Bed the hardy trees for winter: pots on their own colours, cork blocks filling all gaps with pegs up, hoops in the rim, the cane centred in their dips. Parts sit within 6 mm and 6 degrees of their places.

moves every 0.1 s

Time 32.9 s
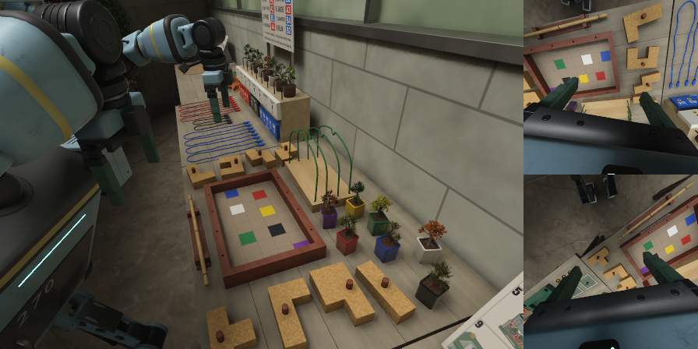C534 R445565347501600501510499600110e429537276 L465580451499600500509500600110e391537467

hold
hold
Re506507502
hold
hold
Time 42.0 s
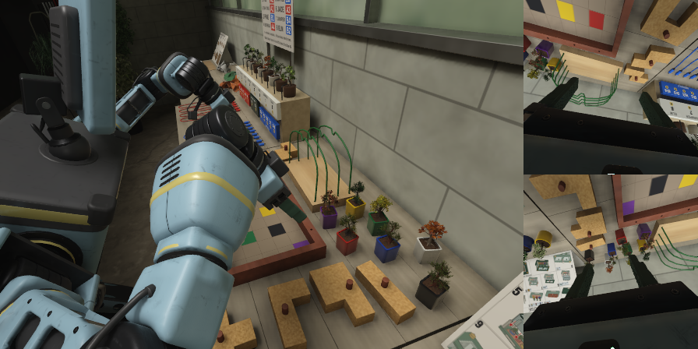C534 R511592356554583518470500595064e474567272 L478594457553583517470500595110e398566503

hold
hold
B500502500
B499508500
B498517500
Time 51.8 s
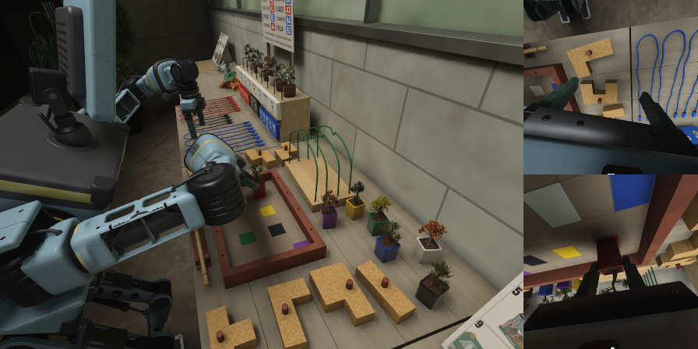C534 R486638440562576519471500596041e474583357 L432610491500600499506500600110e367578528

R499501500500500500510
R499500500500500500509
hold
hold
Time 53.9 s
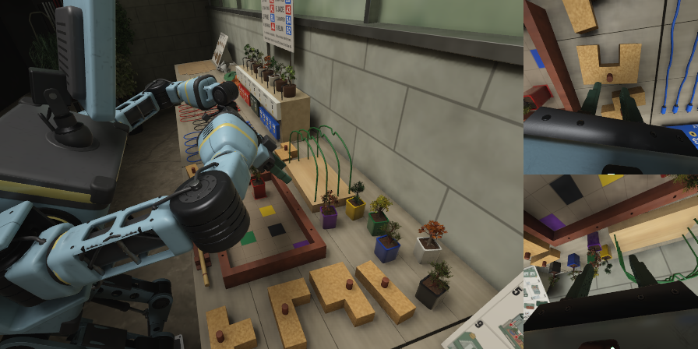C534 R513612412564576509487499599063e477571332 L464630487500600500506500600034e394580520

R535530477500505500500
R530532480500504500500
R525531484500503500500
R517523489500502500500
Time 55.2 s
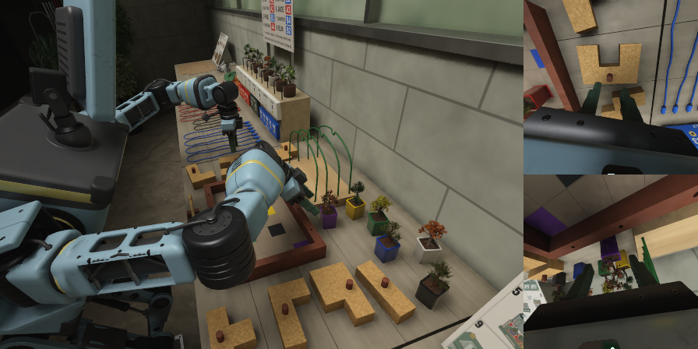C534 R530632402565576505494499600063e480583325 L464630487500600500506500600034e394580520

R513515501
R511514501
R511513502
R511513502
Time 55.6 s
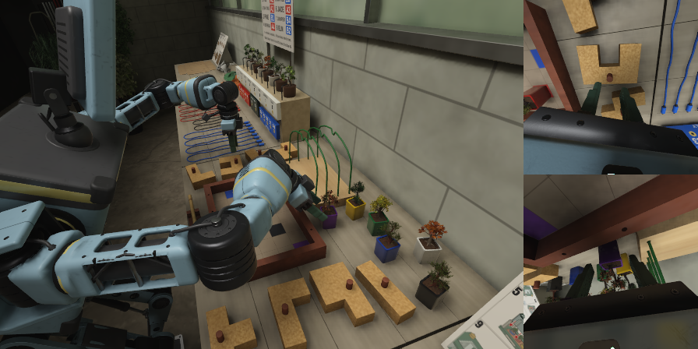C534 R536638403565576505494500600063e480587326 L464630487500600500506500600034e394580520

R509512501
R507508500
R504504500
hold
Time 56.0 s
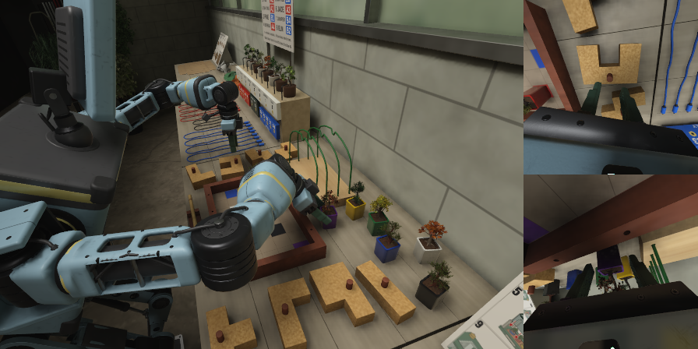C534 R538641403565576505493500600063e480589328 L464630487500600500506500600034e394580520

hold
R500500500500500500460
R500500500500500500460
R500500500500500500460
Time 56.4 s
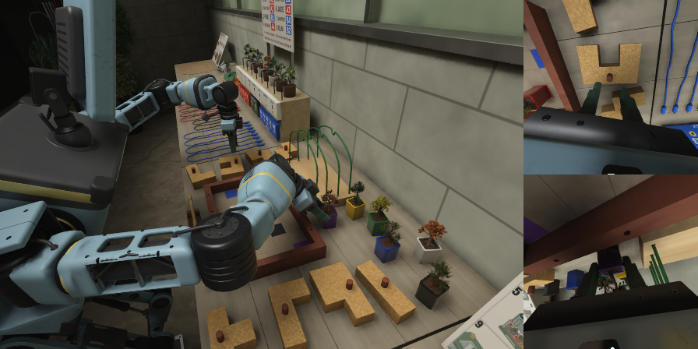C534 R538641403565576505493500600042e480589328 L464630487500600500506500600034e394580520

R500500500500500500460
R500500500500500500490
R500500500500500500490
R500500500500500500490
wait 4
R500494500
R500488499
R497480496500499500500
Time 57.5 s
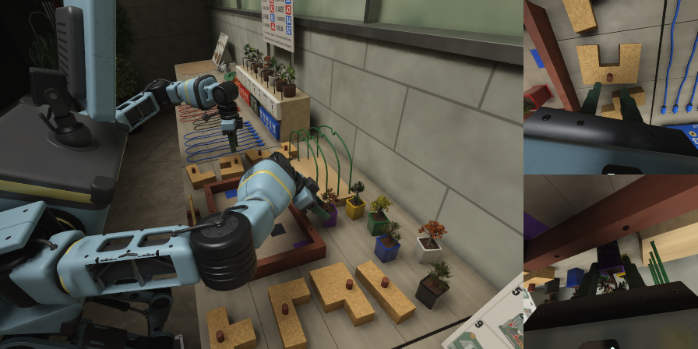C534 R538640403565576505493500600041e480588327 L464630487500600500506500600034e394580520

R492474491500497500500
R485469483500495500500e497479472
R479470474500494500500
R474479468500492500500
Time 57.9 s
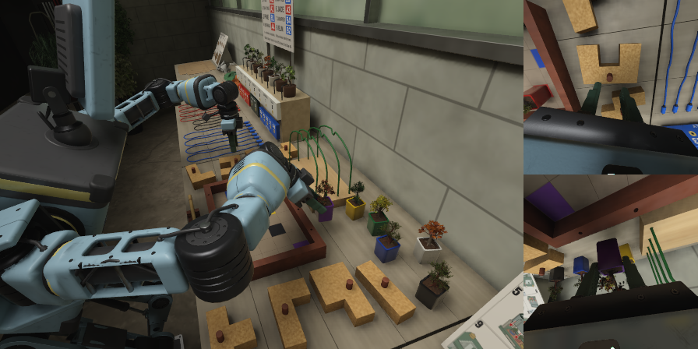C534 R533628397565576508488500599041e479580316 L464630487500600500506500600034e394580520

R471491465500491500500
R473500466500491500500
R475507470500492501500
R482509479500495501500
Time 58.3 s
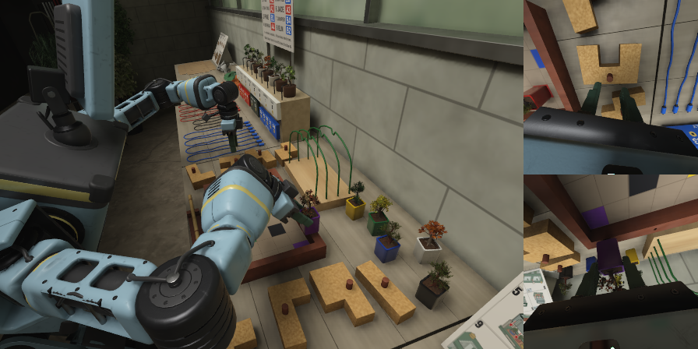C534 R520626382563576518474499597041e474580296 L464630487500600500506500600034e394580520

R489507488500497500500
R495504495
hold
hold
hold
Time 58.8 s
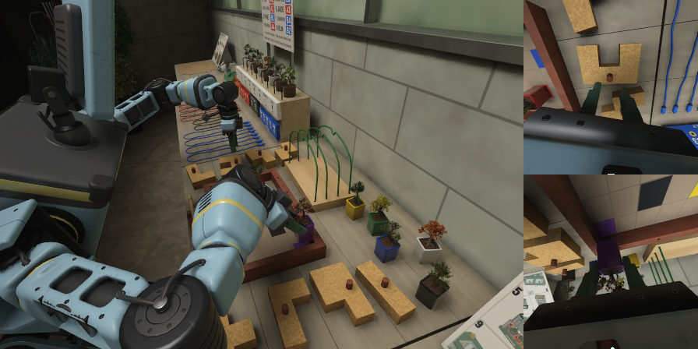C534 R517628379563576519471499596041e472581292 L464630487500600500506500600034e394580520

hold
R500501500
R499503500
R499505500500499501500
R500505500
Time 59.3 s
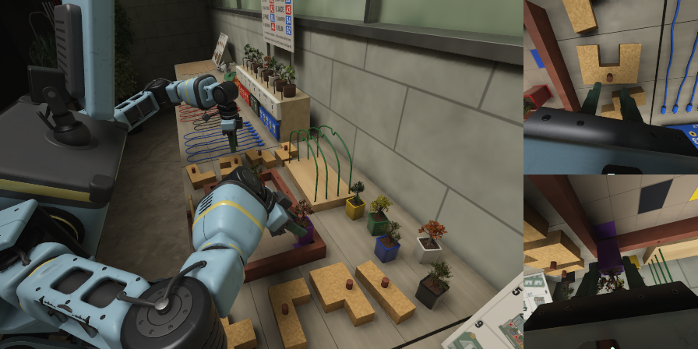C534 R517630379562576520471499596041e472582292 L464630487500600500506500600034e394580520

R500505499500500500500
R500505500
R500505500
R500505500
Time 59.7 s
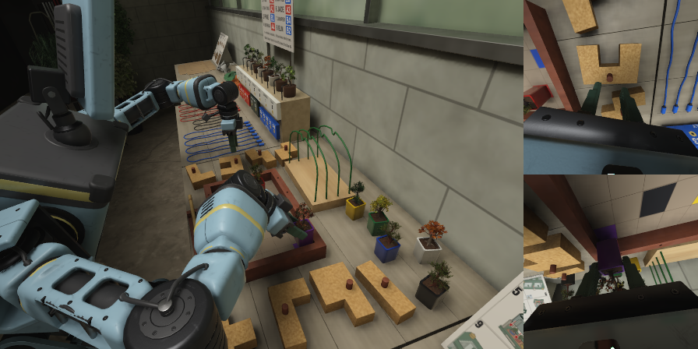C534 R517632379562576519471499596041e472583292 L464630487500600500506500600034e394580520

R499505500
R499505500
R500505500
R500505500
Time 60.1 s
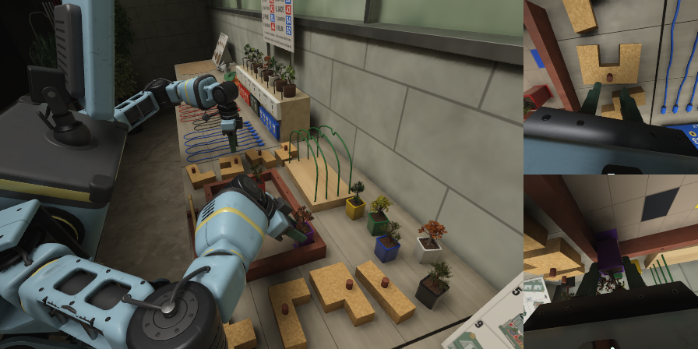C534 R517634379562576519471499596041e473584292 L464630487500600500506500600034e394580520

R500505500
R500505500
R500505500
R500506500
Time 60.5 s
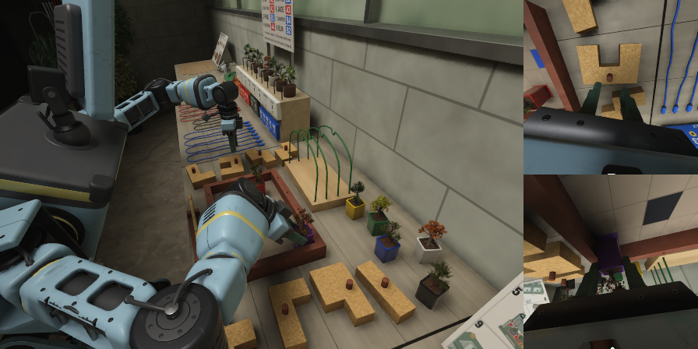C534 R517637379562576520471499596041e473586292 L464630487500600500506500600034e394580520

R500505500
R500504500
R499503500
R499502500
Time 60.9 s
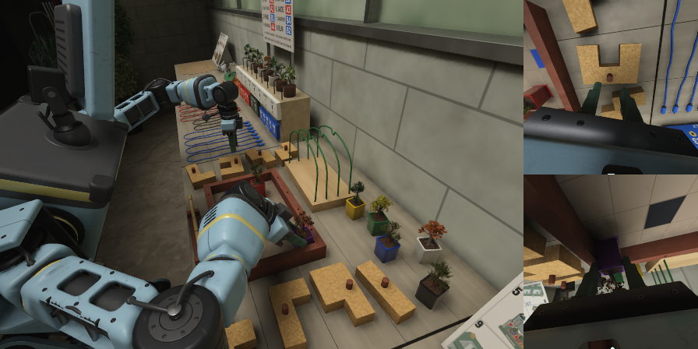C534 R517639379562576519471499596041e473587292 L464630487500600500506500600034e394580520

R500501500500500500510
R500501500500500500509
hold
hold
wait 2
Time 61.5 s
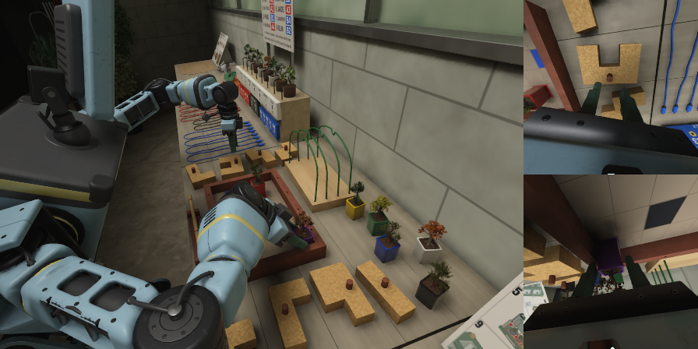C534 R517639379562576520471499596050e473587292 L464630487500600500506500600034e394580520

R496495498 L500505500
R491489497 L500511499
R485481495e497487494 L499519499
R483474494500500500513 L499524499
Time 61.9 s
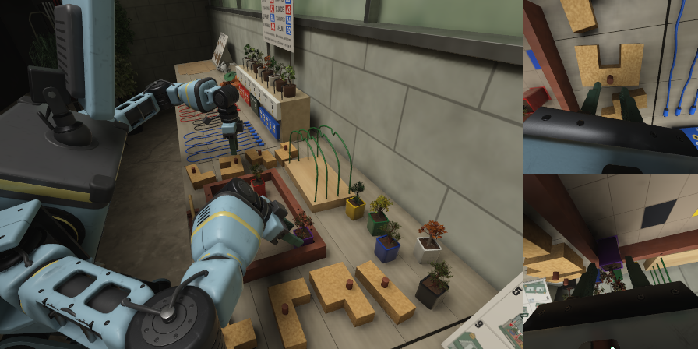C534 R514636378562576520471499596050e472584291 L464633486500600500506500600034e394582521

R490464493 L499523499500500501500
R502454495 L501518499
R517455495 L501516499e501504500
R530460496 L500512500500500500466e498501501
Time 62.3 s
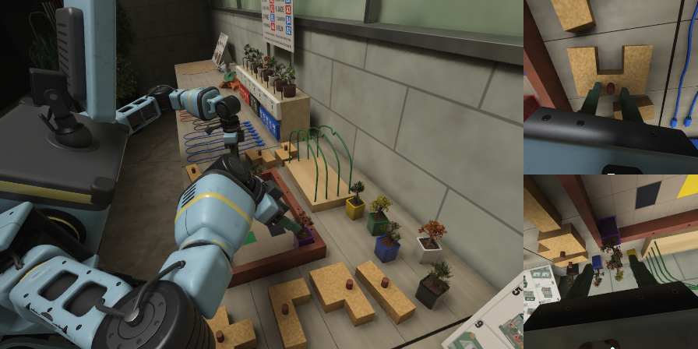C534 R513617375562576520471499596063e469577288 L464643486499600500506500600034e395586521

R542472495 L500507500
R549485494
R552499493
R552509493
